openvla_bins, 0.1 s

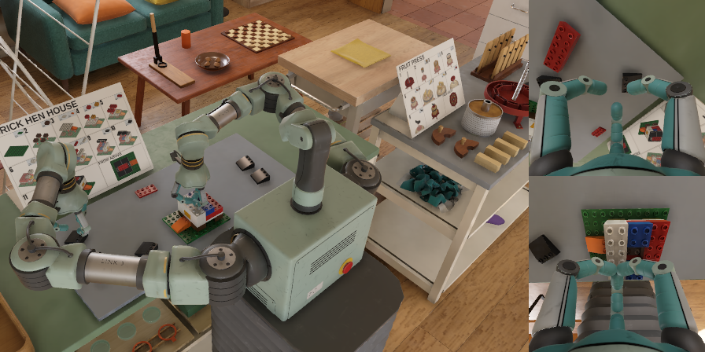R -205 77 1467, -8 74 66, 98 -7 20, 1, tips 0 -9 132, 7 4 132, -7 4 132. L -501 138 1355, -5 76 65, -95 16 -26, 32, tips 0 24 132, 21 -12 132, -20 -12 132. Base. Camera 1965, 6 -76 -65

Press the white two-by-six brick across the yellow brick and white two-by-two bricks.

132 131 125 128 128 128 0 128 133 124 121 124 121 135 124 121 128 128 128 128 128 128 57 128 128 128 128 128 128 128 128 128 128 128 128
